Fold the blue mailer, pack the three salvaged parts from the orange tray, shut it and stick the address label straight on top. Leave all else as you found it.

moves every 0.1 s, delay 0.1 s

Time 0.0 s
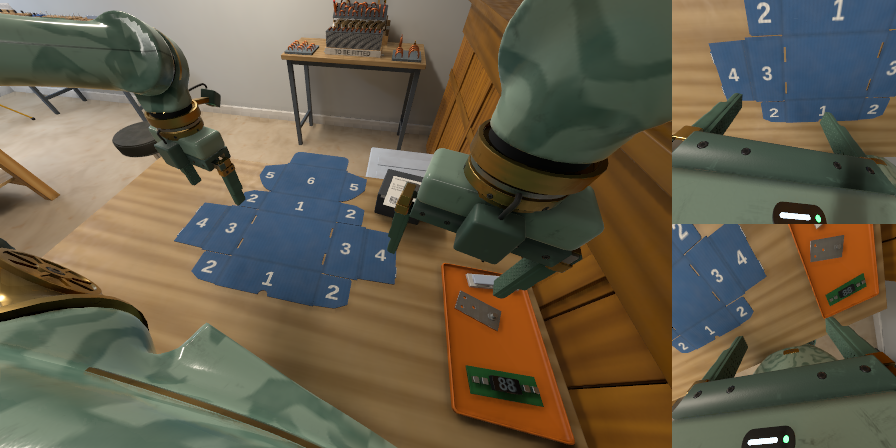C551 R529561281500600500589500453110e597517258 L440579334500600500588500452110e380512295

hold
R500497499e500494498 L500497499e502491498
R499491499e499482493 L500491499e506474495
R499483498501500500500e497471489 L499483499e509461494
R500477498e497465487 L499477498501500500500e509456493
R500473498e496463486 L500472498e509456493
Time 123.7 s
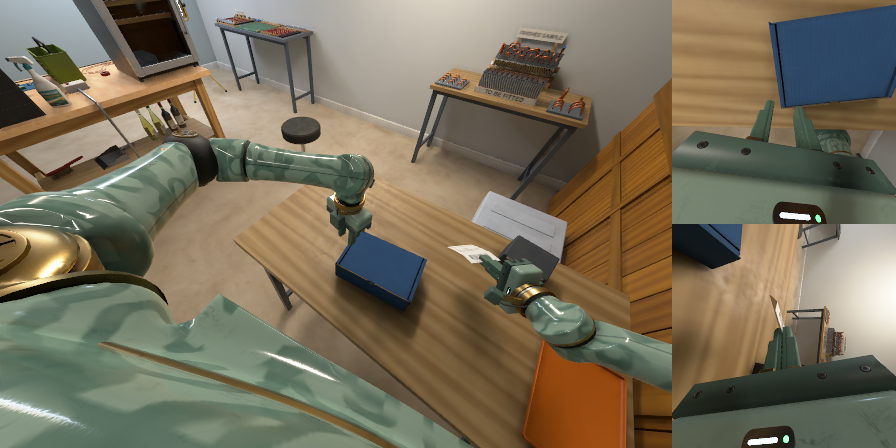C551 R589628324487544589492410543000e624556226 L507628338500600500564500423028e435561336

R440500503499468500500e492525502 L508505504500490500500
R449501503499473500500 L507503504500491499500
R462502502499479499500 L505502503500493499500
R469502500499481499500 L505502502500494500500
R460500502499479500500 L506503503501493500500
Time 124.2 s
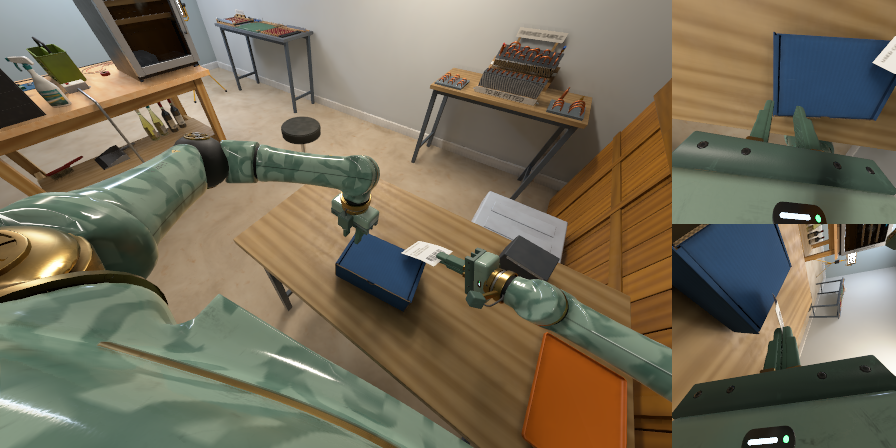C551 R563628326447545572472411536000e619572225 L511630340500600500576500434028e439562336

R451502505500476501500 L507504504501492500500
R450507507500477501500 L507504504500491500500
R458513506500482500500 L506504504500492500500
R472518505500489500500 L506503502500494500500
R485523502500495500500 L504502501500495500500
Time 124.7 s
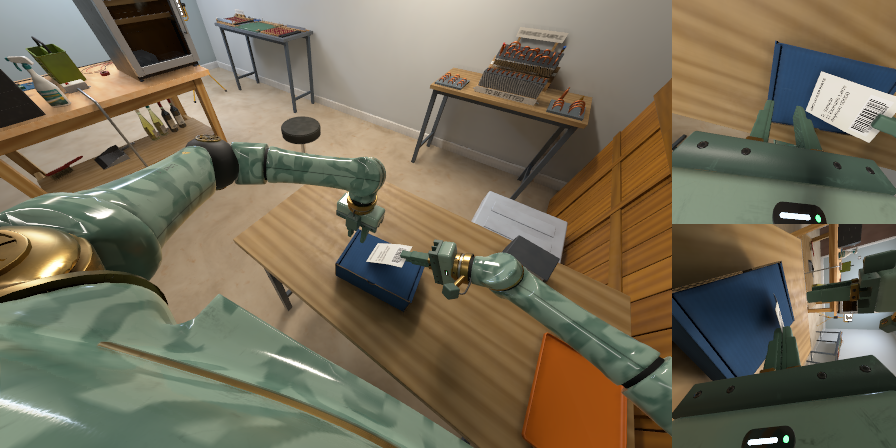C551 R540632328424545548462411524000e607584236 L514632342500600500584500446028e443563335

R496525499 L506503498
R503522497 L511507494
R505517497 L518513489
R504510498 L525518485
R502505498 L525518485
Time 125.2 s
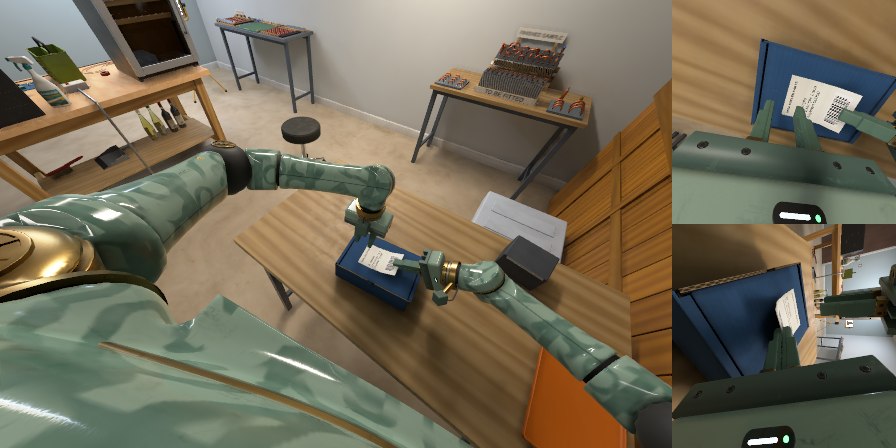C551 R539643328423545546462411523000e600590238 L521637339499600500586500449028e449565335

R502502499 L520514488
L512509492
hold
L501500499
hold
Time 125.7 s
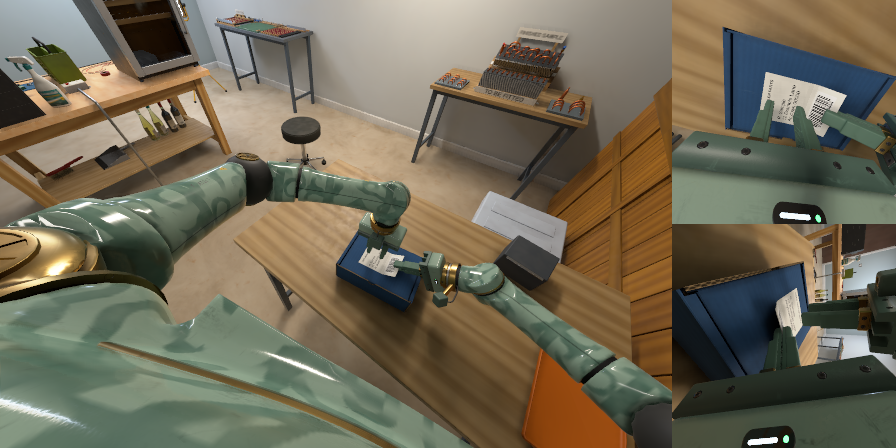C551 R540644328423545546462411523000e599590238 L528642335499600500586501449028e458569332

hold
L500504500
L501512499501500501500
L502516498502500502500
L501514498
L500511500
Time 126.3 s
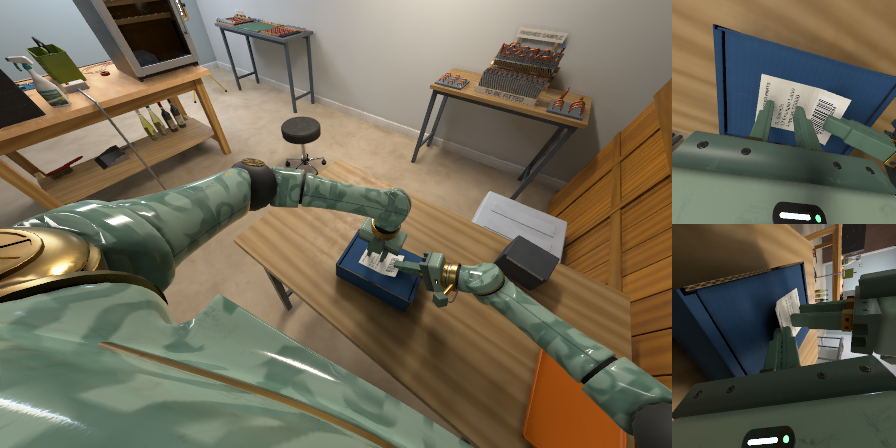C551 R540644328423545546461411523000e599590238 L529647334498600502586503449028e460572331

L499509500
R499499500499500500500 L499510500
R499499500499500501510
R499498500
hold
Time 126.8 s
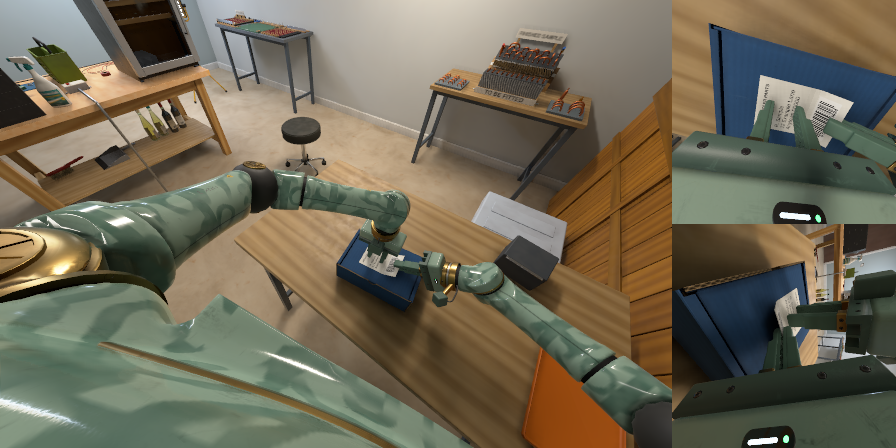C551 R540644329424545546461411523010e600590239 L529648335499600502586502449028e460573331

R503497498
R507495495
R516491490 L498510500499500500500
R525486486 L496510501497500498500
R529483484 L497509501497500497500
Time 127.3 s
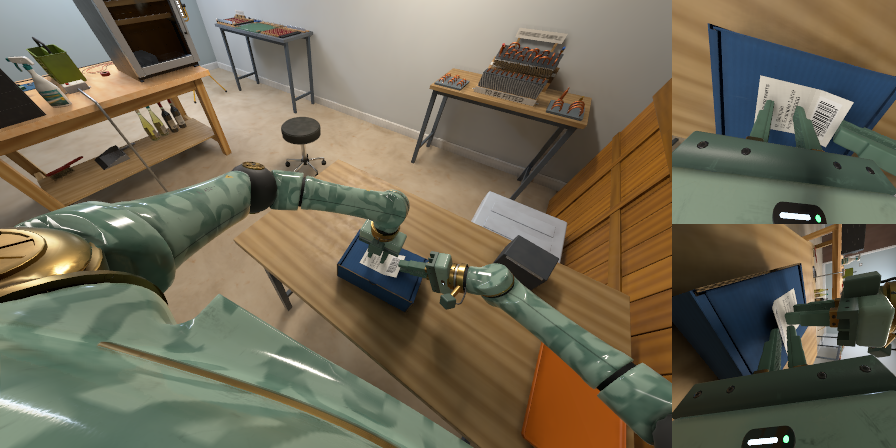C551 R543642326424545546461411523010e603589236 L530648335501600501586500449028e460573330

R531481483
R525485487
R512493494500499500500
hold
hold
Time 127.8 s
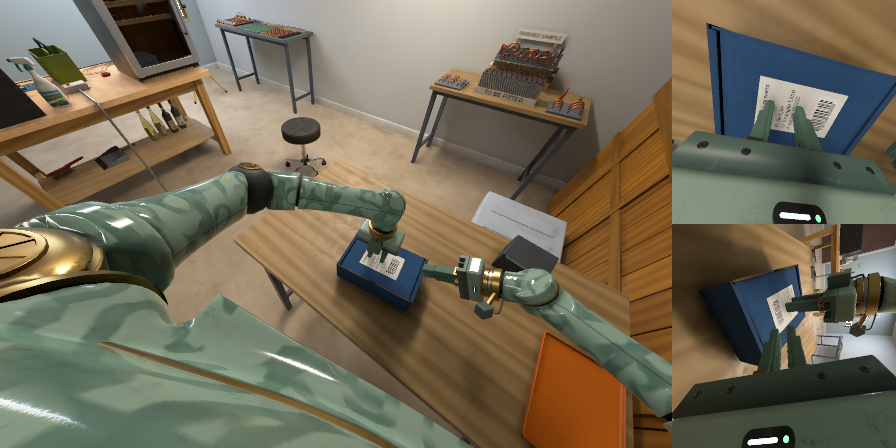C551 R555634319423545546461411523010e612583228 L529648335503600499586497449028e458573331

hold
hold
R500500502
R500501503
hold
hold
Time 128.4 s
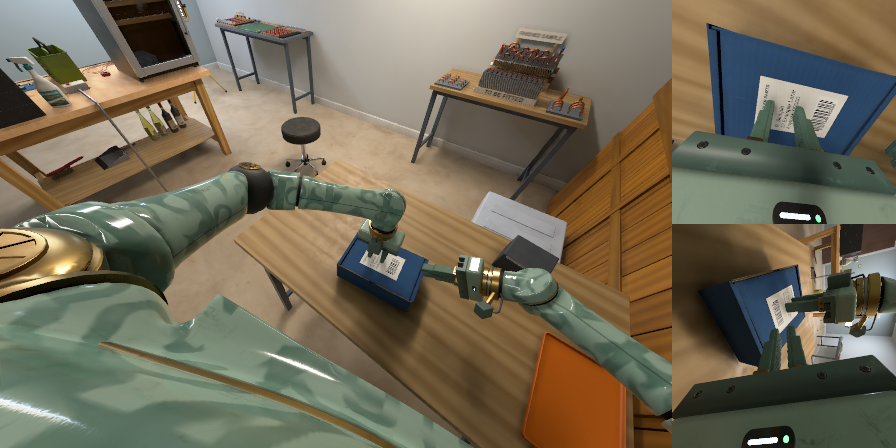C551 R555634319423545546461411523010e611583228 L529648335503600499586497449028e458573331

R500500501500500500530 L497509501
R501498501 L497504501499500501500
R503495500 L497499500500500502500
R504490498 L501495498501499502500
R505486496 L507491495501499502500
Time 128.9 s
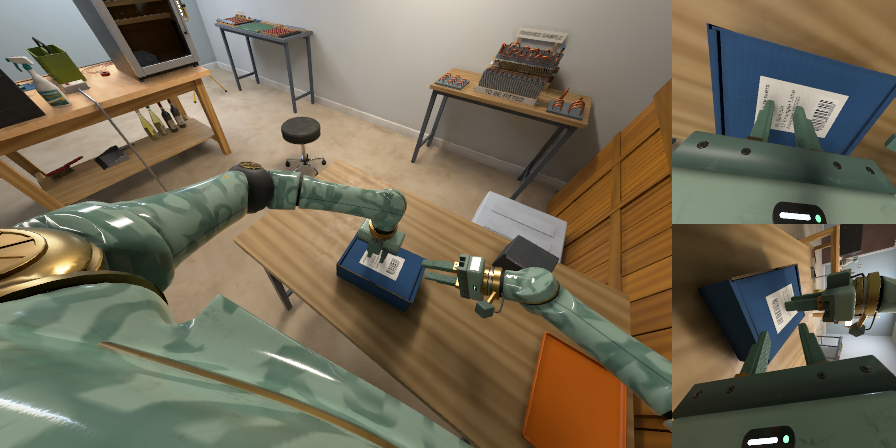C551 R556634319423545546461411523040e612583227 L529648334502600499586498448028e458573330

R507483495 L515493490501500502500
R508482495 L521498487501500502500
R508482495 L517505490
R507484495 L509509495500500501500
R504489497 L502511498
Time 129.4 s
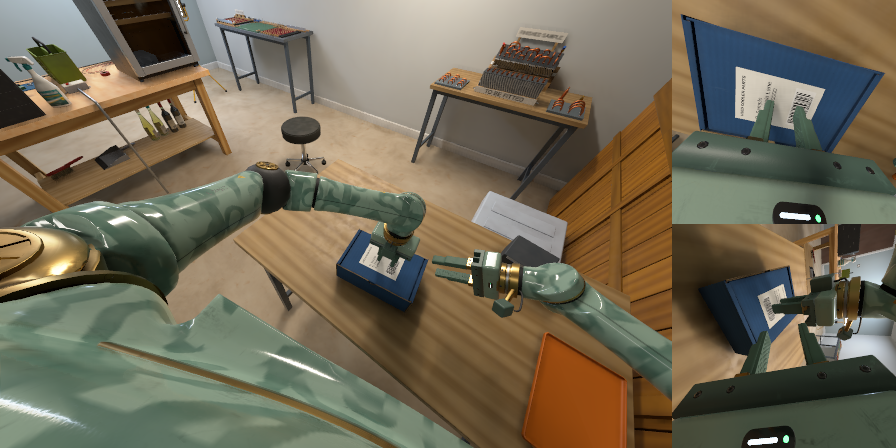C551 R559625317423545546461411523040e616578224 L536646330498600501586502449028e466572328

R502493498 L500510499
R502497499 L499510500
hold
L499510499498500498500
L499510499497500496500
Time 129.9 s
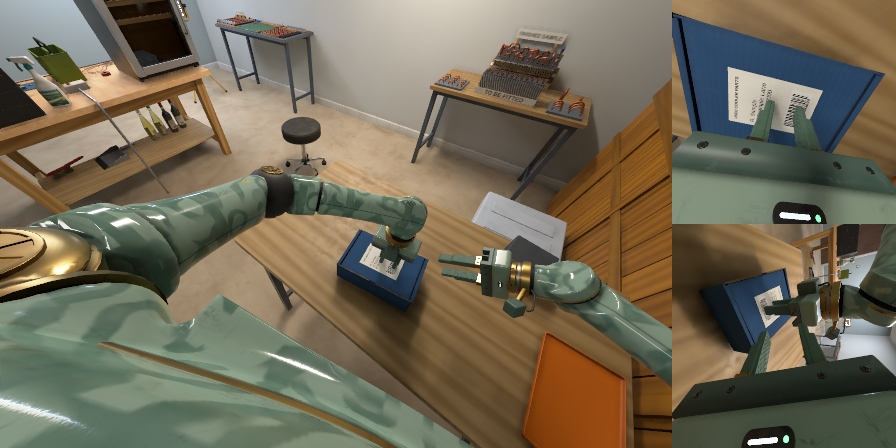C551 R561622316423545546461411523040e618576223 L537648330499600501586502449028e468573328

L498510499497500497500
L498510500
hold
hold
L498504499500500502500
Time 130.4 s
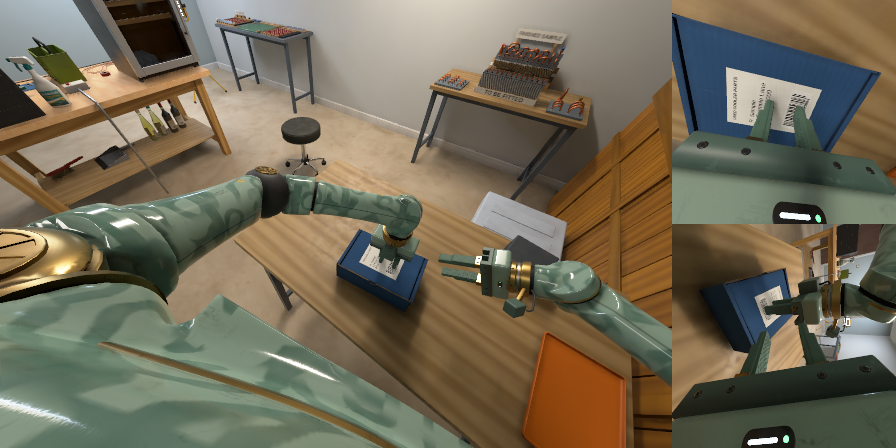C551 R561622316423545546461411523040e618576223 L537648330503600500586497449028e466574329

L498498500500500503500
L497491500
L493484501500501500512
L484478503500503500500
L474474506500504500500
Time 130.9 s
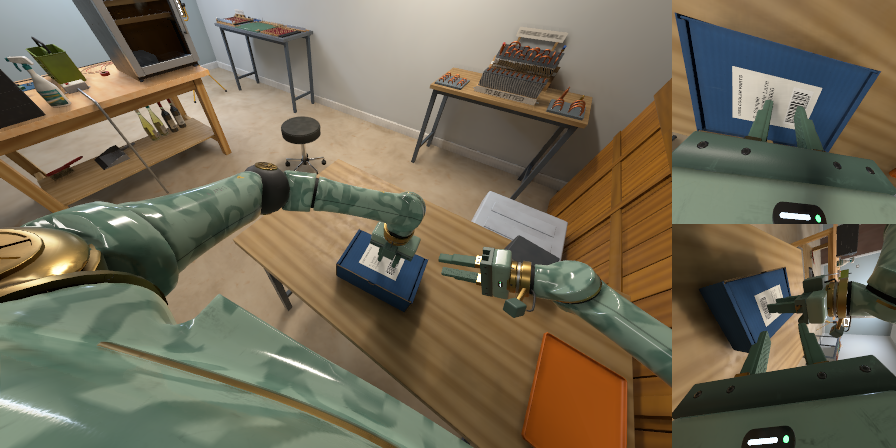C551 R561622316423545546461411523040e618576222 L535645330500600500586500449040e465572329

L462472509500506500500
L452471511500508500500
L446472511499510500500
L444474511499510501500
L448478510500510501500
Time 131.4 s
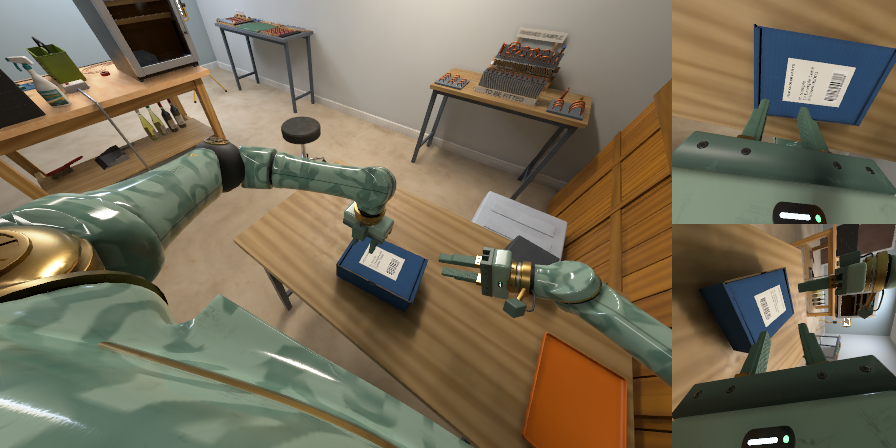C551 R561622316423545546461411523040e618576222 L515630335501600501579500438040e443563335

L456481508500508501500
L468486505499506501500
L479491504499504501500
R500500500 L490496502
hold
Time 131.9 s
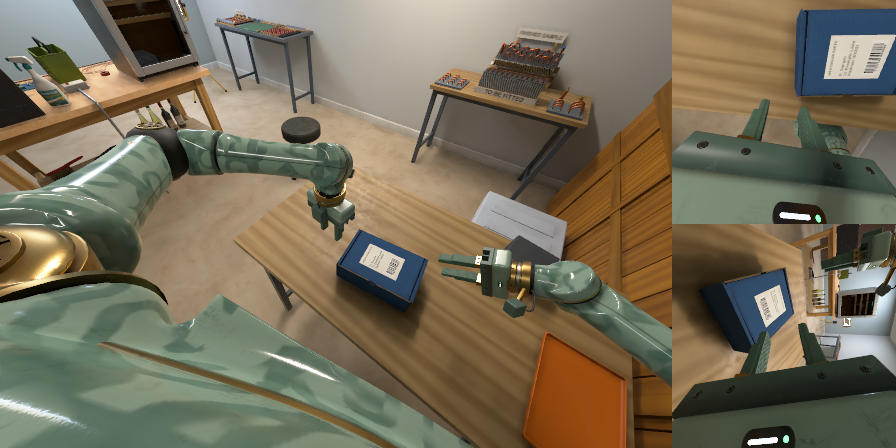C551 R561622316423545546461411523040e618576222 L495622339500600500570500429040e424556334

hold
hold
hold
hold
hold
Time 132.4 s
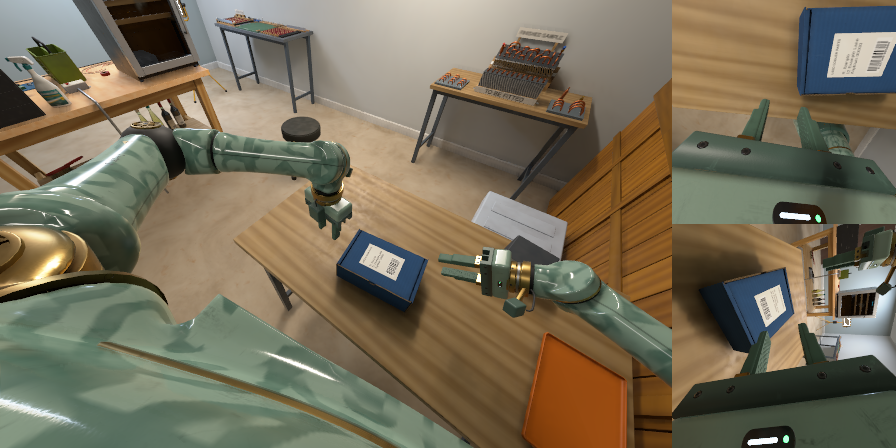C551 R561622316423545546461411523040e618576222 L495621339500600500570500428040e423556334

hold
hold
hold
hold
hold
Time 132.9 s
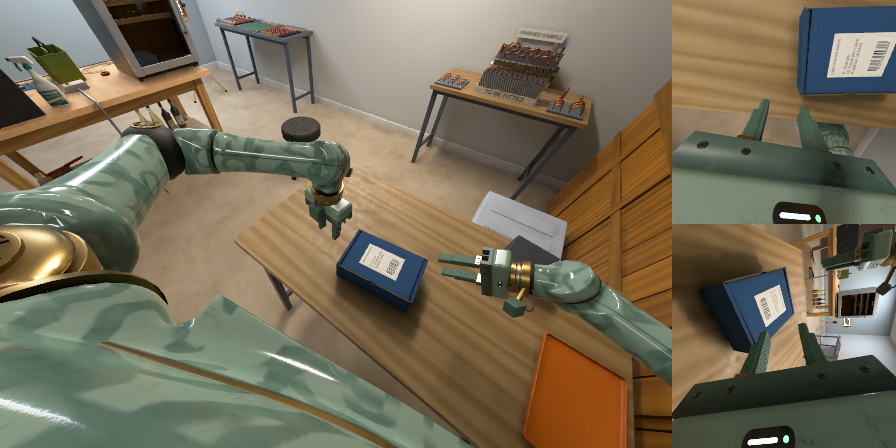C551 R561622316423545546461411523040e618576222 L495621339500600500570500428040e423556334

done
